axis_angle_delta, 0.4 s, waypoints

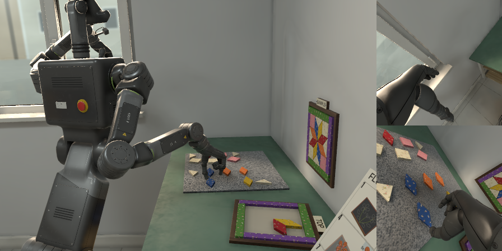R 138 -458 58, 0 -2 -100, 82 -57 1, 34, tips 14 13 124, 15 80 125, 6 44 74, -10 40 66, -21 39 59. L 386 200 479, 0 0 -100, -100 0 0, 96, tips 15 12 123, 21 -106 124, 4 -106 125, -13 -107 122, -28 -104 102. Base. Camera -929 -822 527, 89 39 -23, 39 -92 -4

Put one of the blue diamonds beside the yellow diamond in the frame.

right position: 0.8 1.0 -1.4; rotation: 0.29 -0.13 0.95 1.7; thumb: 0.0 0.0 0.0; index: 0.0 0.0 0.0; middle: 0.0 0.0 -0.1; ring: 0.0 0.0 -0.1; little: 0.0 0.0 0.0
left position: 0.0 0.0 0.0; rotation: 0.38 0.93 0.03 0.3
base: 0.0 0.0 0.0
